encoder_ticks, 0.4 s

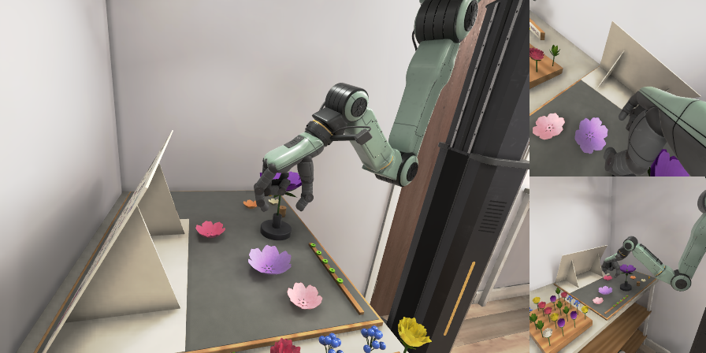R joints -44 3 124 -13 -92 18, 442 311 158, 0 0 -100, 93 37 0, 41, tips 20 15 142, 19 97 143, 8 52 90, -13 49 80. Torso joints 754. Base. Camera 437 836 391, 9 -95 -31, -99 -13 9
1548,2082,3456,1901,1003,2249,41,20,15,142,19,97,143,8,52,90,-13,49,80,754,0,0,2048

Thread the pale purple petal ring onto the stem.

1496,2094,3351,1802,1044,2424,59,18,2,149,19,112,150,7,52,90,-13,49,80,754,0,0,2048
